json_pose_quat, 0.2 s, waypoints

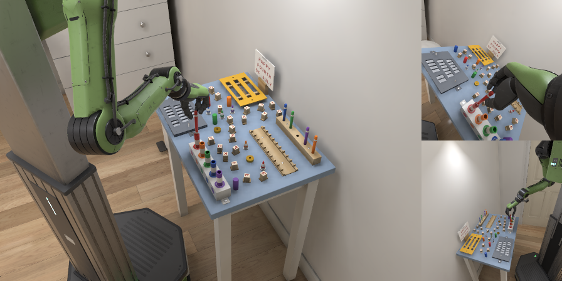R 267 -233 191, 4 2 -100, 99 -13 4, 21, tips 15 29 124, 24 65 126, 6 65 125, -10 40 66. Base. Camera -436 -815 927, 58 44 -69, 57 -82 -4
{"arm": {"position": [0.267, -0.233, 0.191], "rotation": [0.005, 0.752, 0.659, 0.024], "gripper": 0.021, "thumb": [0.015, 0.029, 0.124], "index": [0.024, 0.065, 0.126], "middle": [0.006, 0.065, 0.125], "ring": [-0.010, 0.040, 0.066]}, "base": [0.000, 0.000, 0.000]}

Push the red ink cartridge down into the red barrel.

{"arm": {"position": [0.266, -0.227, 0.207], "rotation": [0.013, 0.739, 0.673, 0.028], "index": [0.024, 0.066, 0.126], "ring": [-0.010, 0.040, 0.065]}}
